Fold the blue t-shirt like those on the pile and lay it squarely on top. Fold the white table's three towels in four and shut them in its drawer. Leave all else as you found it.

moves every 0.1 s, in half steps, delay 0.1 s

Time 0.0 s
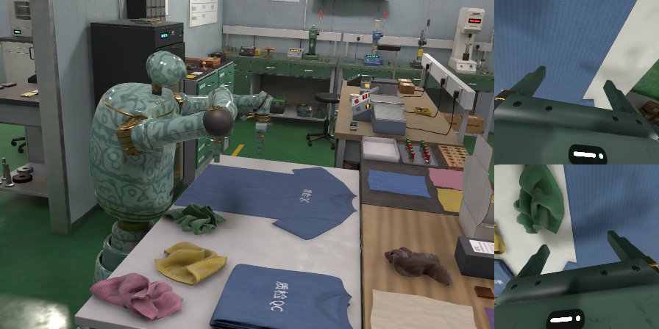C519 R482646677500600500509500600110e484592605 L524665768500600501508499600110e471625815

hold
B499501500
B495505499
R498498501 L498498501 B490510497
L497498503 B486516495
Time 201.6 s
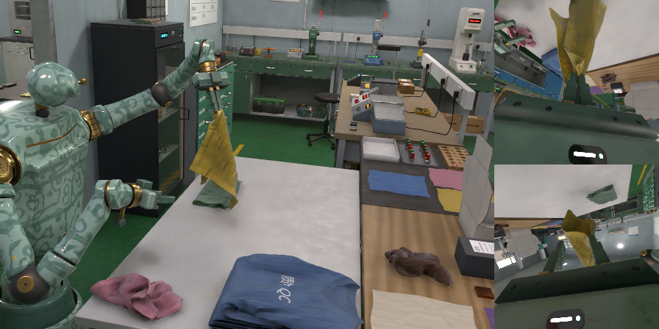C519 R447648586557534575420500560045e377674504 L482593640528585456584500554004e426594701

hold
hold
hold
hold
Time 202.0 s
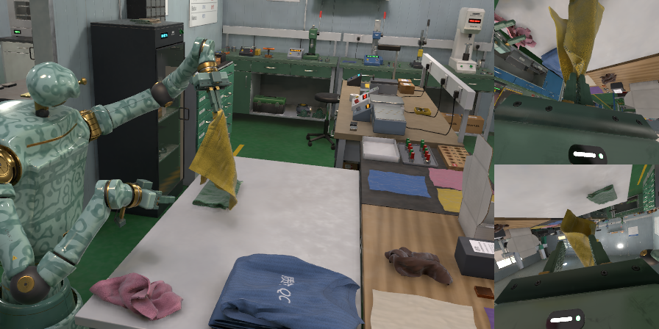C519 R447648586557534575420500560045e377674504 L482593640528585456584500554004e426594701

hold
hold
hold
hold
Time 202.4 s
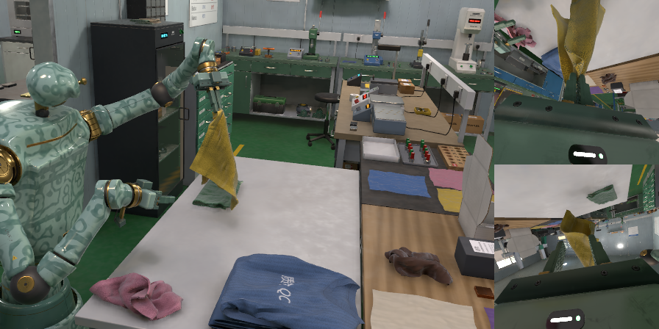C519 R447648586557534575420500560045e377674504 L482593640528585456584500554004e426594701

hold
hold
hold
hold
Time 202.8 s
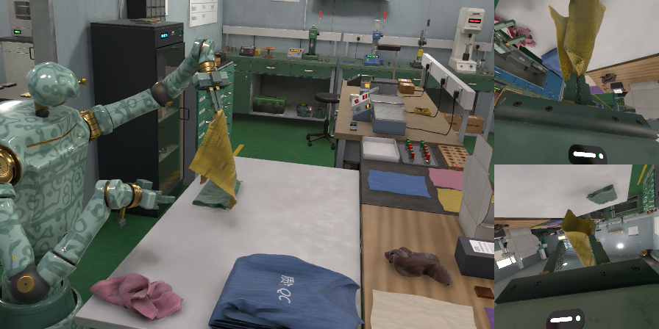C519 R447648586557534575420500560045e377674504 L482593640528585456584500554004e426594701

hold
hold
hold
hold
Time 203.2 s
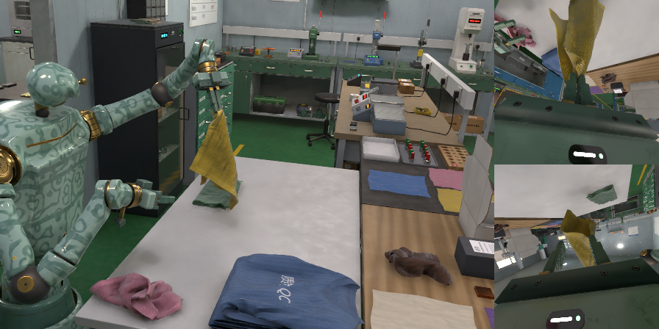C519 R447648586557534575420500560045e377674504 L482593640528585456584500554004e426594701

hold
hold
hold
hold
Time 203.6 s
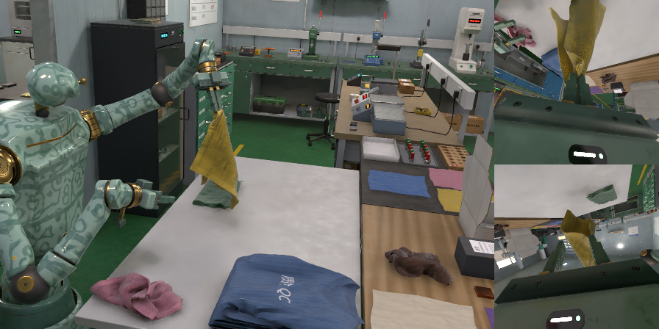C519 R447648586557534575420500560045e377674504 L482593640528585456584500554004e426594701

hold
hold
hold
hold
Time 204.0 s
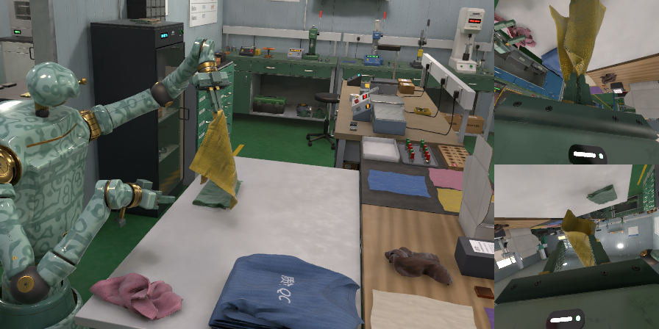C519 R447648586557534575420500560045e377674504 L482593640528585456584500554004e426594701

hold
hold
hold
hold
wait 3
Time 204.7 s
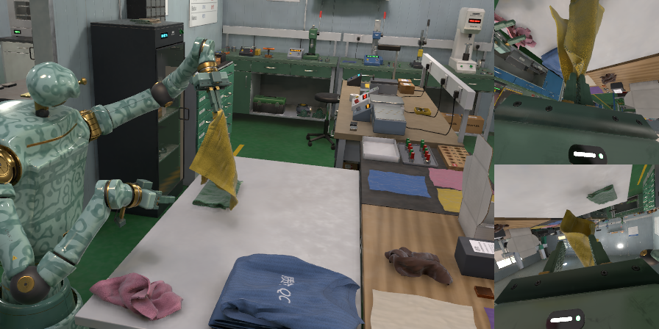C519 R447648586557534575420500560045e377674504 L482593640528585456584500554004e426594701

hold
hold
hold
hold
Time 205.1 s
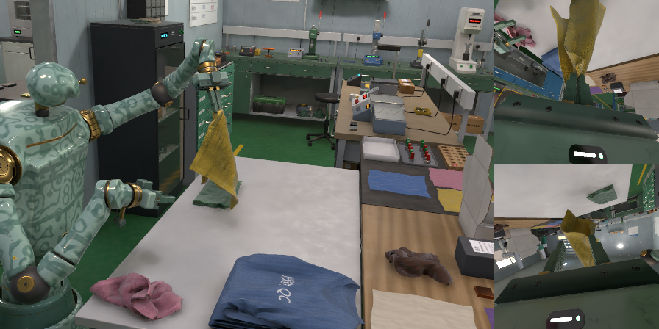C519 R447648586557534575420500560045e377674504 L482593640528585456584500554004e426594701

hold
hold
hold
hold
R501496510498504501500
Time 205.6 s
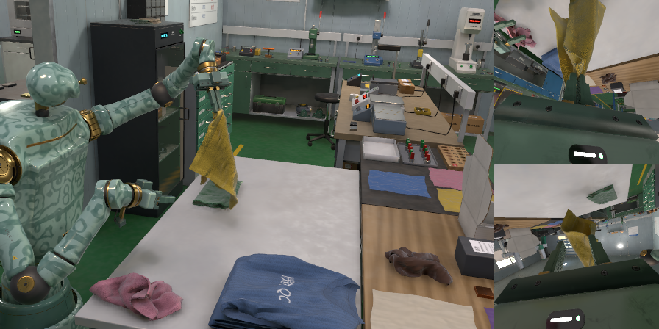C519 R447648586557534575420500560045e377674504 L482593640528585456584500554004e426594701

R502492521497508500500
R504486536494514500500 L498498501
R508482543492518499503
R510478552492522499500e548498575
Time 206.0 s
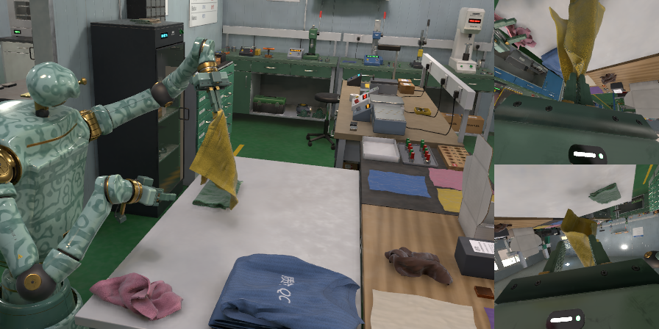C519 R448647590561536571424501564045e380674508 L482593640528585456584500554004e426594701

R511476559492526499500e549496589
R510474562490528501500e548488598
R510472562489528499500
R509472563489526499500
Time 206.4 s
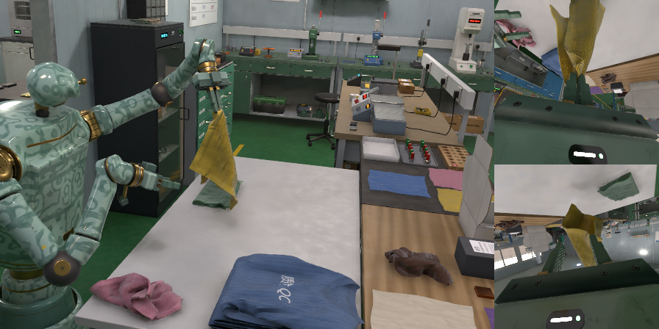C519 R451642602572540557436506577048e391673526 L482593640528585456584500554004e426594701

R509474563490526501500
R509474560490528501500
R508474559489528499503e522460594
R507474555490524498500e525450573
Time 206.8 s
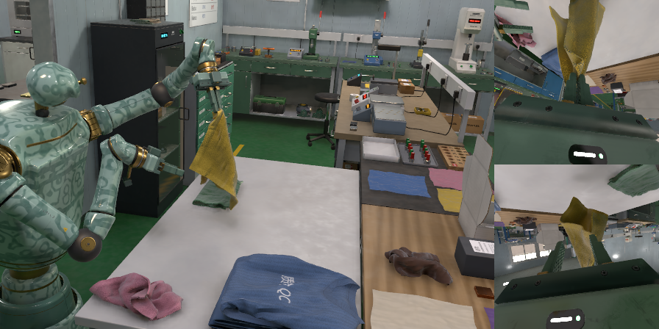C519 R454637615581543538452512587048e398667547 L482593640528585456584500554004e426594701

R506478547492520499500e524448556
R504484536494516500500e516458541
R501488526497510500500e510470528
R500494513
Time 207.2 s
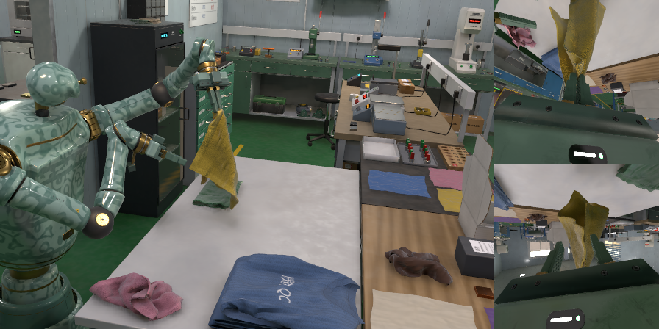C519 R455633625587545522467518592051e402658560 L482593640528585456584500554004e426594701

R500498503500502500500
hold
hold
hold
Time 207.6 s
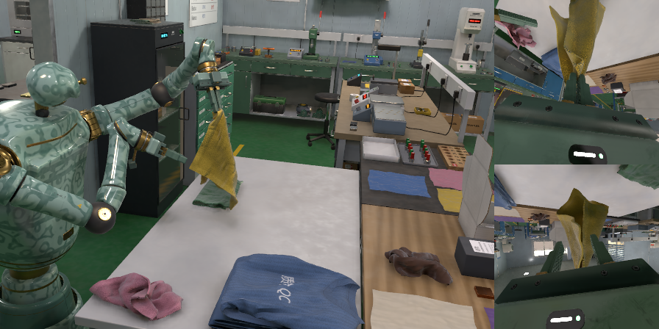C519 R456632626587545520469519593051e403656562 L482593640528585456584500554004e426594701

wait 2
R507502502500500500497e508490491
R517506504500500500495e517482483
R531514508e525472474
R539520512e527464470
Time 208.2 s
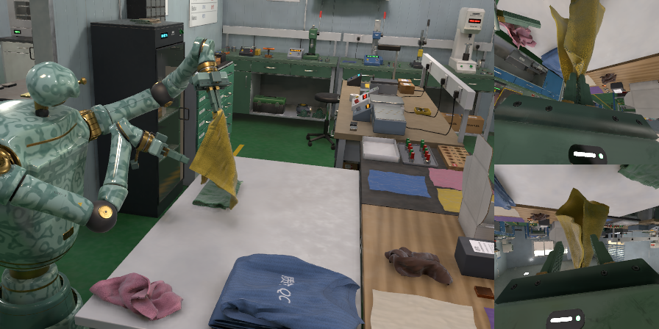C519 R458633627587545520469519593051e404654561 L482593640529585456584500554004e426594701

R542520512e522466476
R540520511500498500500
R533518509500498500496
R524512506
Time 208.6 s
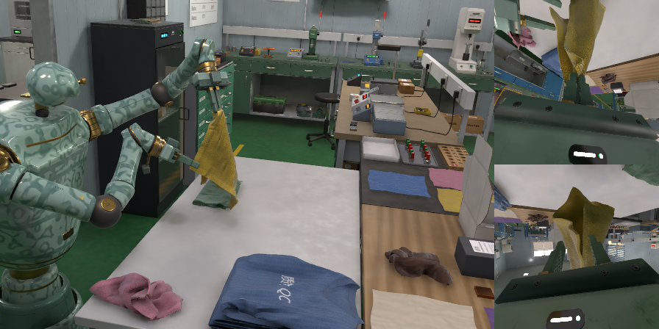C519 R467638629587545520469519593042e409648556 L482593640529585456584500554004e426594701

R511504504
hold
hold
R499500498500500500484
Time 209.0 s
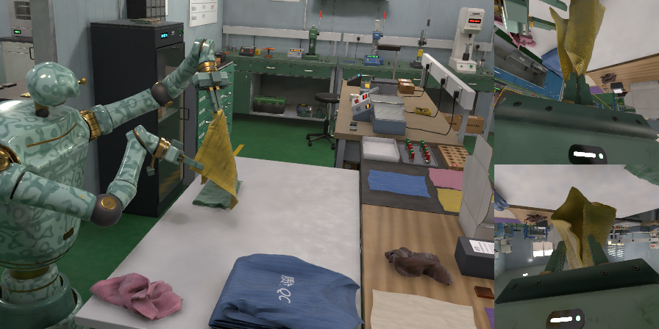C519 R469639630587545520469519593042e409647556 L482593640528585456584500554004e426594701

hold
R498500501500500500474
R498498501
hold
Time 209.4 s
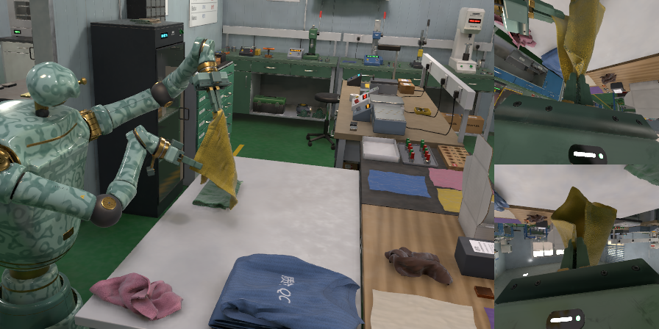C519 R469639630587545520469519593003e409647556 L482593640528585456584500554004e426594701

hold
hold
hold
hold
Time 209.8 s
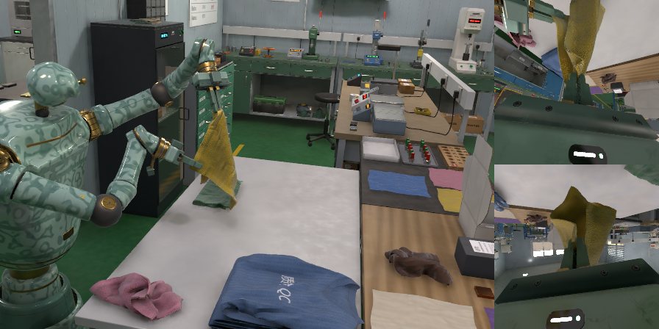C519 R469639630587545520469519593003e409647556 L482593640528585456584500554004e426594701

hold
hold
hold
hold
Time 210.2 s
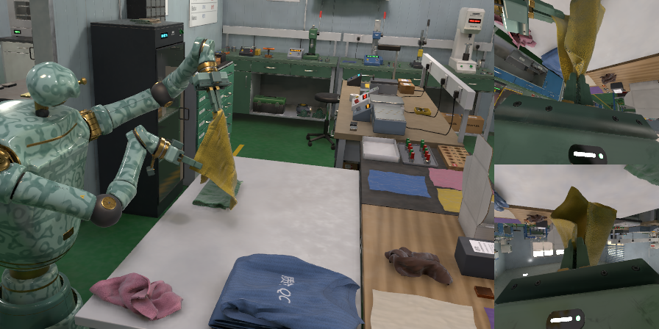C519 R469639630587545520469519593003e409647556 L482593640528585456584500554004e426594701

hold
hold
hold
hold
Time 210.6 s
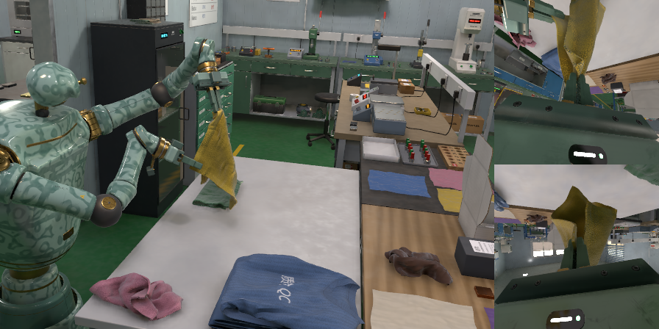C519 R469639630587545520469519593003e409647556 L482593640528585456584500554004e426594701

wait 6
R495496494496498501500 L496502501503502500500
R491492489493494504500 L493506504506506500500
R487488482488490507500 L487508506507510502500
R484484474483488511500 L484512509510512502500
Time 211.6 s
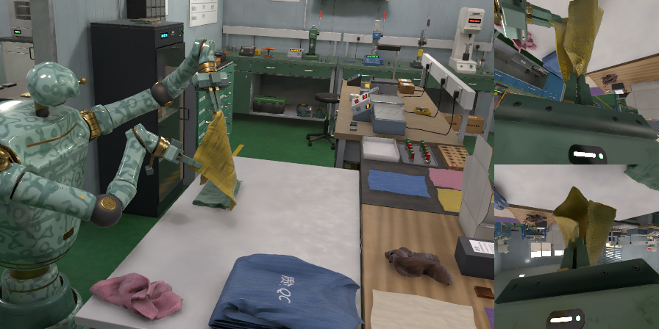C519 R468638628586547521466521591003e409647555 L481594641527586457586499551004e426594701

R479482468479486515500e514474480 L481516511513516502500
R474478467477482517500e520460470 L478518514515520503500
R475476464476480518500e518458472 L478520514515520503500
R475478464476480518500e516454473 L478520514515520503500
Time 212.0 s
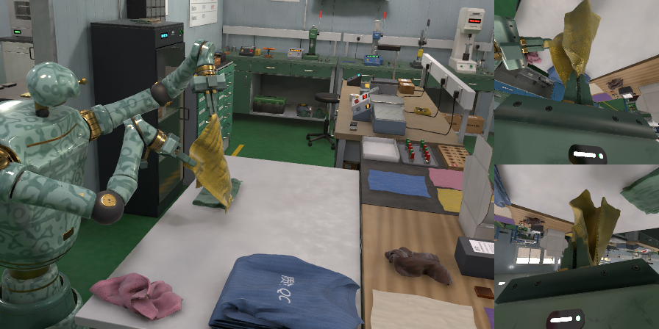C519 R464634622578559522453530583003e412642551 L477598643520590462591496541004e425594702

R473478462476482518500e518446469 L478520514514522504500
R475478461476482518500e517444470 L476518512514522504500
R475478461474482519500 L476518512515522503500
R473478462474482519500e510436468 L478520514515522503500
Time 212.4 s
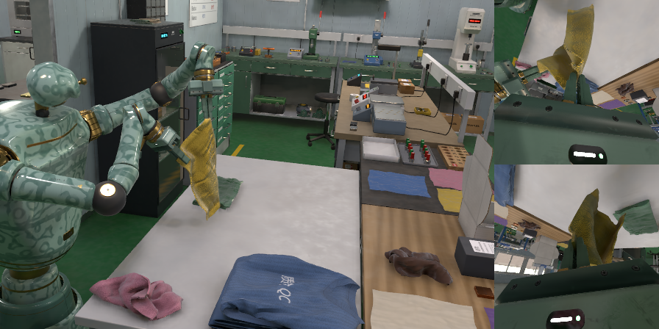C519 R459630614566572521439536570003e415632544 L473602646513594469596495526004e425594703

R474482469476482518500e507428468 L475526513515520503500
R477488475476482518500 L473530512515520503500
R478494480476482518500 L472534510517522504500e486492512
R479494481476482518500 L472534510517522504500e482488515
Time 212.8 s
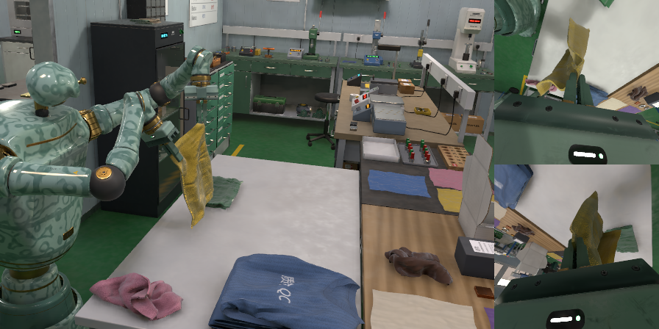C519 R454626608554583515426538555003e417619539 L468608649508597479599494511004e423595705

R477492482476482518500 L471534509514520504500e482488515
R476490481476480518500e495444494 L469532510514520504500e485490513
R476494481476480518500e494442492 L471534512515522503500e489494509
R480492480477482517500e490444495 L474532509515522503500e490494506
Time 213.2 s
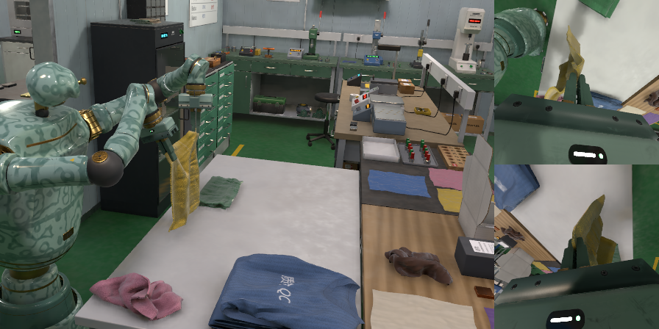C519 R449625604541591506415536538003e416609537 L462616651503599489600497496004e420592708

R482492481479484515500e490448498 L475530508514520504500
R481492484482486513500e489452496 L478524508513516502500
R487494488485490510500 L482518507510512502500
R489496491490492506500 L488514505506508500500
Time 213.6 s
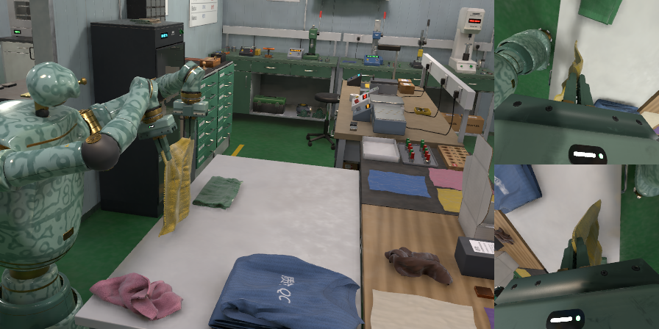C519 R446624600531595496408531524003e414598536 L458622653501600498598499482004e419592709

R493496495495494504500 L494506502503506500500
hold
R500498500498500501500 L499498498
hold
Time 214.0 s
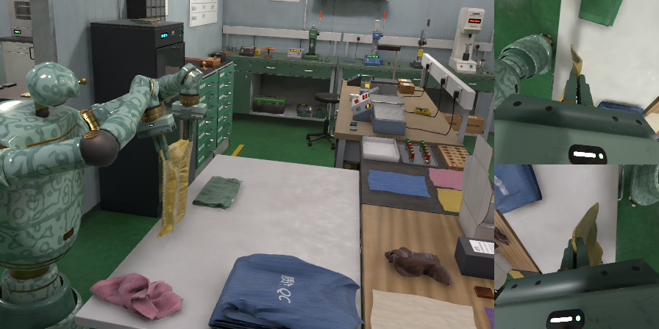C519 R445623599529596494406529520003e413595537 L457623653500600500598500479004e419593710

hold
hold
hold
hold
